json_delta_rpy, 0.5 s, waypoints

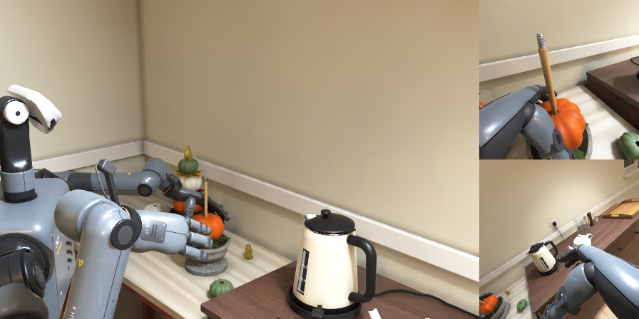R 360 -201 403, 12 84 -53, 97 -20 -10, 96, tips 17 -13 122, 29 106 123, 6 107 125, -18 107 121. L 459 427 136, 25 -43 -87, -86 -51 1, 96, tips 18 15 121, 31 -120 114, 6 -115 120, -18 -111 118. Base. Camera 355 -1151 833, 12 95 -29, 99 -12 1

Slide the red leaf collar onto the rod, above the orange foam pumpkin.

{"right": {"position": {"x": 0.2, "y": -0.1, "z": -0.1}, "thumb": {"thumb_x": -0.1, "thumb_y": 0.1, "thumb_z": 0.0}}, "left": {"position": {"x": -7.9, "y": 12.6, "z": 34.0}, "rotation": {"roll": -0.2, "pitch": -0.5, "yaw": 0.0}, "thumb": {"thumb_x": -1.0, "thumb_y": 5.3, "thumb_z": -2.9}, "index": {"index_x": 0.1, "index_y": 2.8, "index_z": 2.6}, "middle": {"middle_x": 0.0, "middle_y": -0.2, "middle_z": -0.7}, "ring": {"ring_x": -0.2, "ring_y": -3.2, "ring_z": -1.8}}}
